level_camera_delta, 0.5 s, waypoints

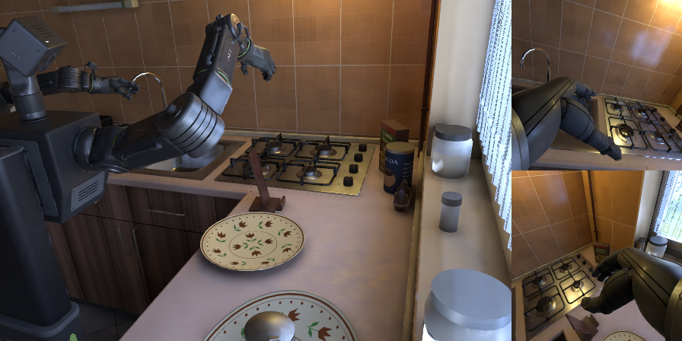R -17 198 1130, -19 70 69, 97 3 24, 36, tips 13 15 104, 18 64 105, 3 65 105, -10 64 102, -23 66 92. L -438 284 1388, 84 54 3, -4 13 -99, 81, tips 13 10 103, 18 -89 104, 3 -89 105, -11 -90 102, -24 -88 86. Camera 681, -3 40 92, 100 7 0

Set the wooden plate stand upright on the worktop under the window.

R491553535480431494499t500500500i500499500m500499500r500500500l500500500 L500500500500500500500
